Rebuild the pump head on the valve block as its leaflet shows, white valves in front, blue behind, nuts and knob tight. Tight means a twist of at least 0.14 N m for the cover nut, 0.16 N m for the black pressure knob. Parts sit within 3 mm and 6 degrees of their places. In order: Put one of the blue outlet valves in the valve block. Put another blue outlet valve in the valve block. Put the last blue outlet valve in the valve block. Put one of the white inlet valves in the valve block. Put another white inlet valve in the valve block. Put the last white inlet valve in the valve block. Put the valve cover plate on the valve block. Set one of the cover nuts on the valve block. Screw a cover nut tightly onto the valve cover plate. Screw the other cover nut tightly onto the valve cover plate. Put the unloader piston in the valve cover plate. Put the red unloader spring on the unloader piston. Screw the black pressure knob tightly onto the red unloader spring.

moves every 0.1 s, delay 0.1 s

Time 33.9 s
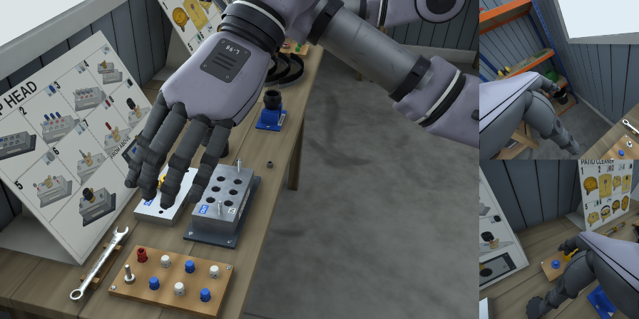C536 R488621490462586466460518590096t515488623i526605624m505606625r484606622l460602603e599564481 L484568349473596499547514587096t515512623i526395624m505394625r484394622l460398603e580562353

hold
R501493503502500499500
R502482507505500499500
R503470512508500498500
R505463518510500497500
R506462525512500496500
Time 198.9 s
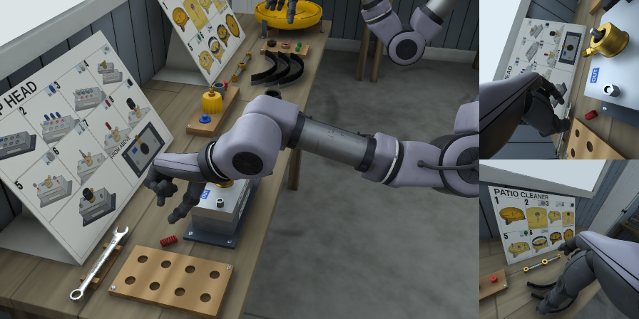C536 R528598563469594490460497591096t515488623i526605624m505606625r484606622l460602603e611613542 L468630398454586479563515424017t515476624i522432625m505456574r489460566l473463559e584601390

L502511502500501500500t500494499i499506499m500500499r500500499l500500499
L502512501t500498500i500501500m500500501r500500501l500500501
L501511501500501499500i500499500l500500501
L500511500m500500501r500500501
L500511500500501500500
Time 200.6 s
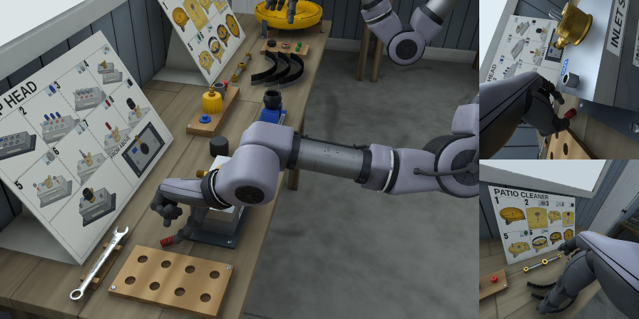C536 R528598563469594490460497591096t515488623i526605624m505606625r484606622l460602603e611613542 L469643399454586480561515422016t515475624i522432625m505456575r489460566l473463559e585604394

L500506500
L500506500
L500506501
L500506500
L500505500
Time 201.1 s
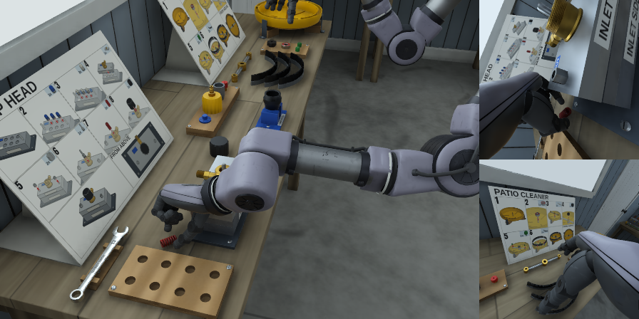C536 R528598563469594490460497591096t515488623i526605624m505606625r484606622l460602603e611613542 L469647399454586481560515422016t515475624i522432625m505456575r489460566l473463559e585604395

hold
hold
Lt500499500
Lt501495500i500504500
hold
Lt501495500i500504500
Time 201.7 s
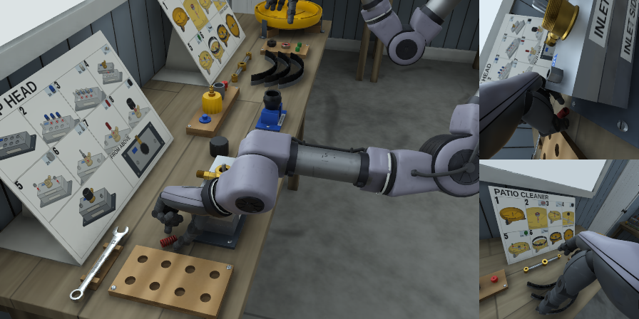C536 R528598563469594490460497591096t515488623i526605624m505606625r484606622l460602603e611613542 L469648399454586480560515422014t514474624i522433625m505456575r489460566l473463559e585605395

Lt501496500i500504500
Lt501496500i500504500
L500501500t501496500i500504500
Lt501495500i500504500
Lt501495500i500504500
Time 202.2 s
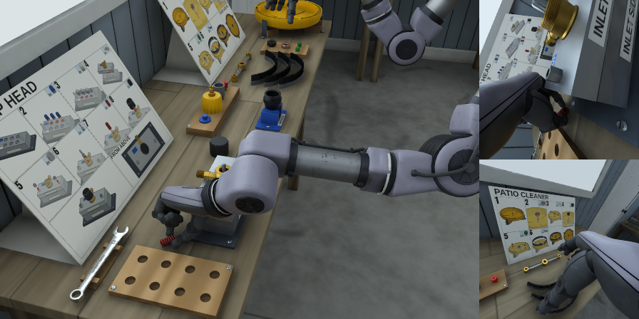C536 R528598563469594490460497591096t515488623i526605624m505606625r484606622l460602603e611613542 L469648399454586480560515422005t514468624i522440625m505456575r489460566l473463559e585605395

Lt501499500i500501500
Lt501493498i499506498m500500499r500500499
Lt502487496i499513495m500500497r500500497l500500498
Lt503483494i499516493
Lt502489496i499511495m500500497r500500497l500500497
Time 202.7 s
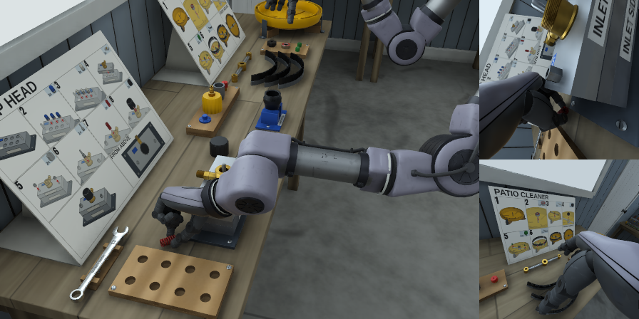C536 R528598563469594490460497591096t515488623i526605624m505606625r484606622l460602603e611613542 L469648399454586480560515422002t514466624i521442625m505456573r489460565l473463559e585605395

Lt502494498i499506498m500500497r500500497
Lt503494498m500500497r500500497l500500498
Lm500500497r500500497l500500498
Lm500500497r500500497l500500498
hold
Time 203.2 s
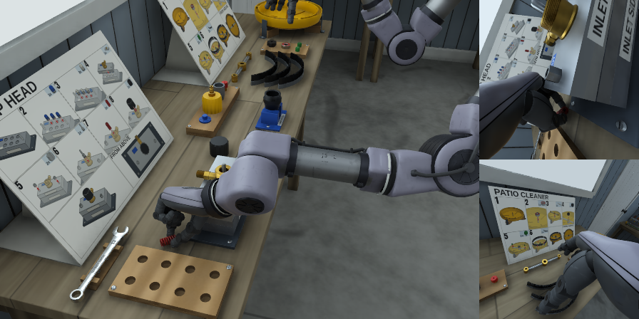C536 R528598563469594490460497591096t515488623i526605624m505606625r484606622l460602603e611613542 L469648399454586481560515422002t514466624i521442625m505456568r489460560l473463555e585605395

Lm500500497r500499498l500499498
hold
L500496500
L500491500m500499499r500499499l500499499
L500483500
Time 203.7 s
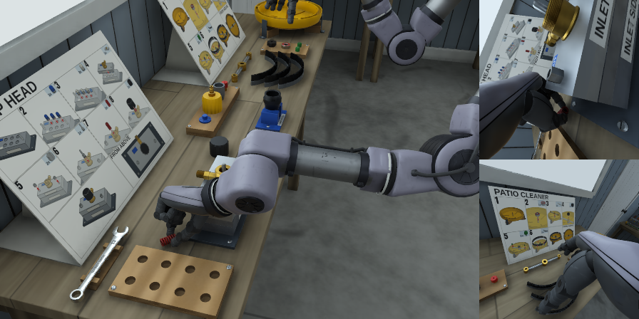C536 R528598563469594490460497591096t515488623i526605624m505606625r484606622l460602603e611613542 L469647399454586481560515422002t515466624i521441625m505456565r488459557l473462552e585605395

L500478500
L500476500
L500478500
L500486500
hold
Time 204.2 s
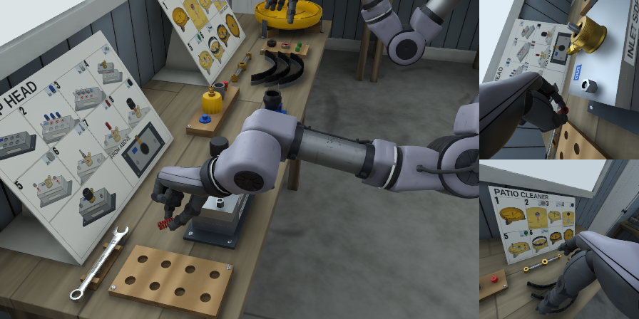C536 R528598563469594490460497591096t515488623i526605624m505606625r484606622l460602603e611613542 L469636399454586480560515422003t515466624i521441625m505455564r488458557l472461552e585603392

hold
hold
L500496500502498498500
L500491501504495497500
L500487501507491495500
L500486501510487493500
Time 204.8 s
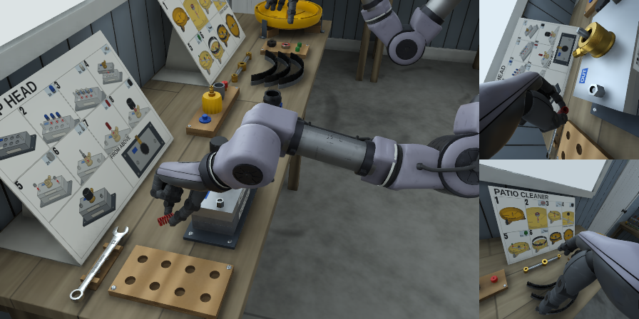C536 R528598563469594490460497591096t515488623i526605624m505606625r484606622l460602603e611613542 L469634399456588481563516424003t515466624i521441625m505455564r488458557l472461552e585602391

L499484501512484492500
L499482501513482492500
L500482501514481492500
L500481501515480493500t501493498i499508497r500499500l500499500
L501480502516478494500t501494498i500507497
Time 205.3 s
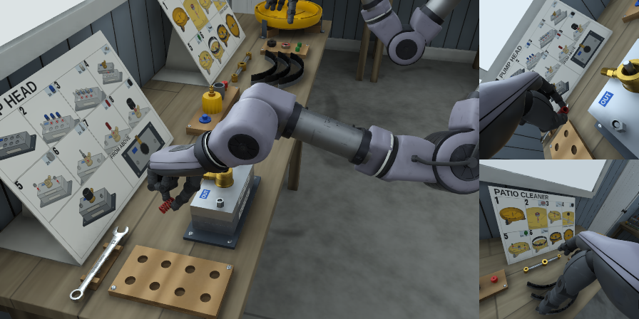C536 R528598563469594490460497591096t515488623i526605624m505606625r484606622l460602603e611613542 L470626400473596492584519450003t515466624i521441625m505455564r488458557l472461552e582600391

L503481503516476495500t501492498i499509497m500500499
L506482505517475495500t502490497i499510496r500500499l500500499
L509485507518475496500t502488497i499511496
L511488509518475498500t503486496i499513495
L514491510519474499500t503485495i499514494
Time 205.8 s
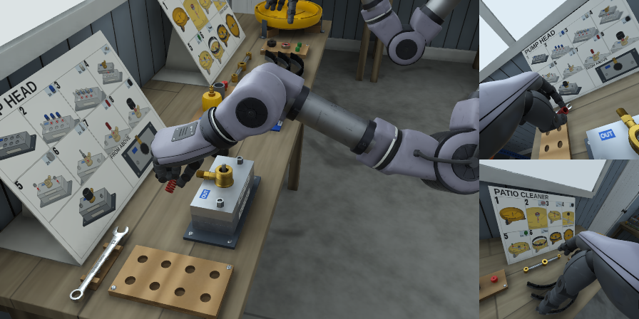C536 R528598563469594490460497591096t515488623i526605624m505606625r484606622l460602603e611613542 L473616403481597512598519496002t514466624i521442625m505455563r488457556l472460551e583600391

L516496512519474500500t504484495i499515494
L517499513519474501500
L517501514519474502500
L517501513519475503500
L517502512519476503500
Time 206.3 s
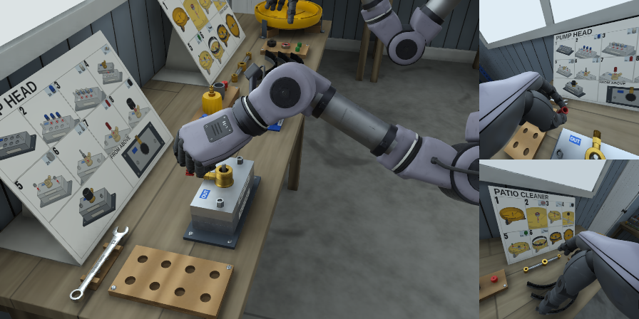C536 R528598563469594490460497591096t515488623i526605624m505606625r484606622l460602603e611613542 L480613410469589533588513546001t513465624i521442625m505455563r488457556l472460551e592606392

L518502513518477504500
L517503513517478505500
L516503513517479506500
L515503512516481506500
L514503511515482506500t504490497i499511496
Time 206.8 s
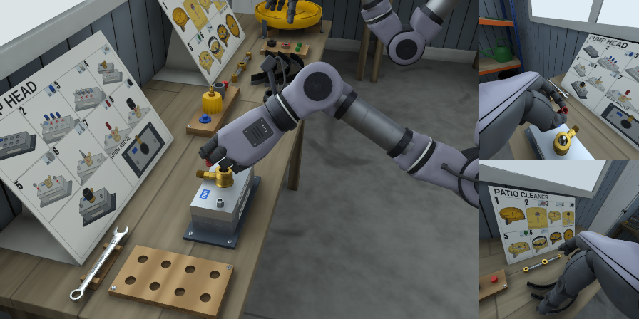C536 R528598563469594490460497591096t515488623i526605624m505606625r484606622l460602603e611613542 L489614417446573542560498580001t513465624i521442625m505455563r488457556l472460551e602615401

L512504510513483506500t504492498i499509497
L511505509512485506500t503494499i499507498
L508507508509489505500
L505508504506493503500t502493498
Lr500500501l500500501
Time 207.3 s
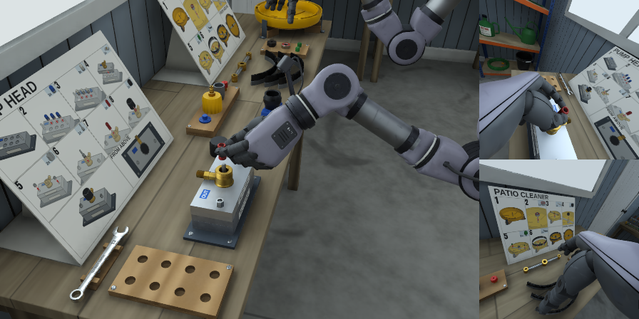C536 R528598563469594490460497591096t515488623i526605624m505606625r484606622l460602603e611613542 L494615422427557539536484592003t515466625i521442625m505455563r488457556l472460551e610622414

L500502500
L499500500500500500500
hold
hold
L500501500
L500503500
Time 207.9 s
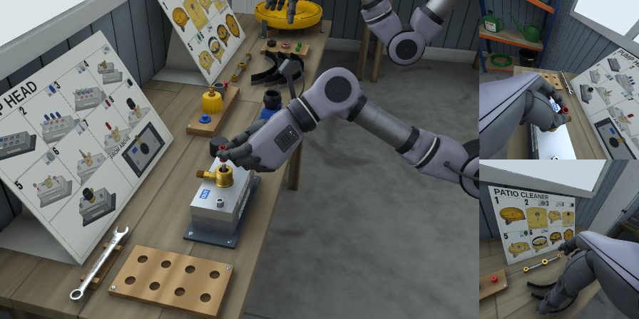C536 R528598563469594490460497591096t515488623i526605624m505606625r484606622l460602603e611613542 L494617422426555538534482592003t515466624i521442625m505455563r488457557l472460552e612622416

L500504500
L500503500
L500504500
L500505500
L500507500
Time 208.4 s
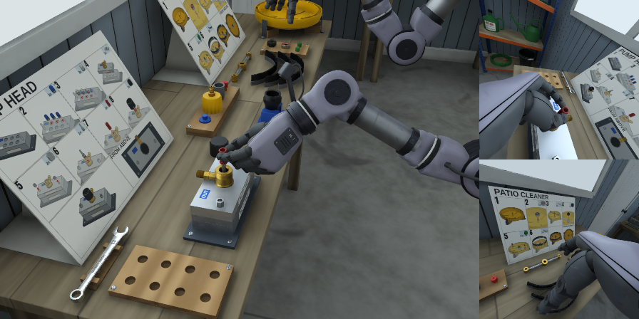C536 R528598563469594490460497591096t515488623i526605624m505606625r484606622l460602603e611613542 L494618422426555538534482592003t515466624i521442625m505455563r488457557l472460552e612623416

L500508500
L500509500
L500509500
L500508500
L500506500
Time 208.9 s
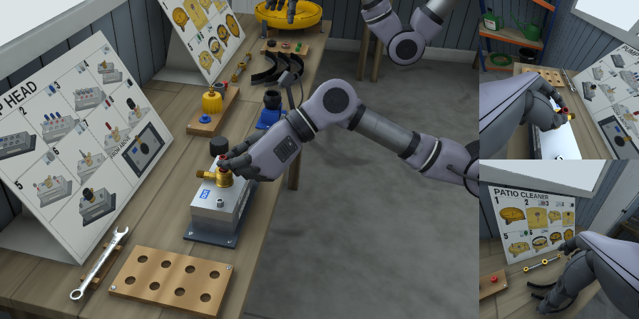C536 R528598563469594490460497591096t515488623i526605624m505606625r484606622l460602603e611613542 L494623422426555538534482592003t515466624i521442625m505455563r488457557l472460552e614623417

L500505500
L500503500
hold
L500500500
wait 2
Lt501497499i500503499
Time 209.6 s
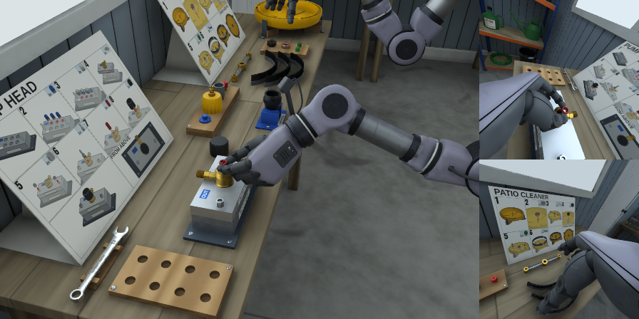C536 R528598563469594490460497591096t515488623i526605624m505606625r484606622l460602603e611613542 L494625422426555538534482592003t515466624i521442625m505455563r488457557l472460552e615623417

L500499500t500501500i500501500
Li500499500
Li500499500
Lt500501500i500499500
Li500499500
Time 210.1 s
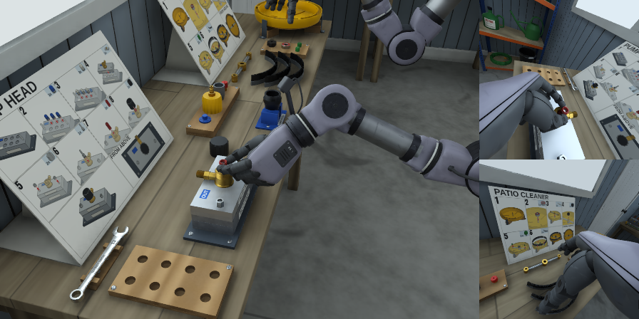C536 R528598563469594490460497591096t515488623i526605624m505606625r484606622l460602603e611613542 L494625422426555538534482592005t514468624i522440626m505455563r488457557l472460552e615623417

L500499500t500505500i500495500m500500501
L500498500t501508500i501492500m500501505r500502504l500501504
L500492500i501492500m500500506r500502506
L500485500499501500500m500500506r500502507l500501505
L499483501495508501500m500500506r500501505l500501504
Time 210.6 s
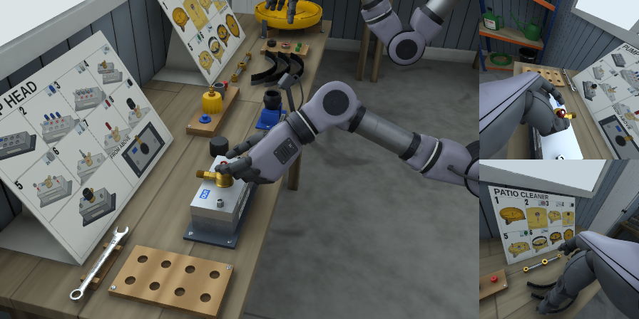C536 R528598563469594490460497591096t515488623i526605624m505606625r484606622l460602603e611613542 L494622422426555538534482592017t515476624i522432626m505456568r489459561l473461555e614623417

L498486502491516501500i500499500m500501505
L499490503488522501500r500500502l500501502
L498491505486524501500
L497494506486525501500
L497496507486525501500
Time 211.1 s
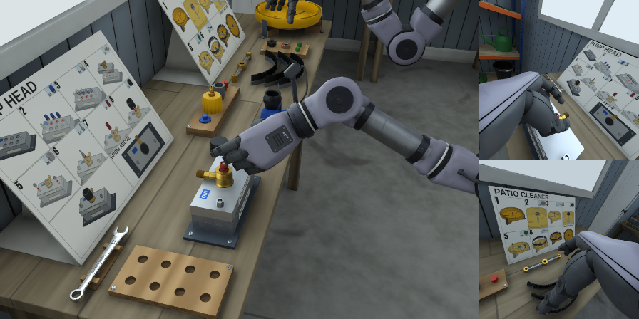C536 R528598563469594490460497591096t515488623i526605624m505606625r484606622l460602603e611613542 L494616424439562549562499578018t515476624i522430626m505457574r489460566l473462559e613620406

L498497507486525502500
L498498508486525502500
L497498509486525501500
L496498509486525501500
L496498509486525501500
